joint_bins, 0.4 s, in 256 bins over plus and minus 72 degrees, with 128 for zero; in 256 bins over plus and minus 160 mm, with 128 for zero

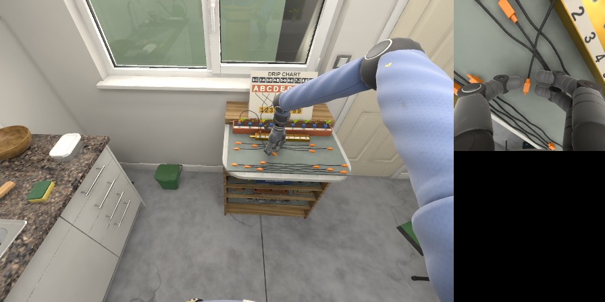R joints 94 18 -144 67 -40 21 -167, 931 -257 868, 1 0 -100, 70 -72 0, 20, tips 0 -22 159, 15 20 160, -15 20 160. Torso joints 894. Base. Camera 140 -4 1709, 68 2 -73, 2 -100 0

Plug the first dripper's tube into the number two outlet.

123 131 138 125 120 124 138 34 128 128 128 128 128 128 128 128 128 130 128 128 128
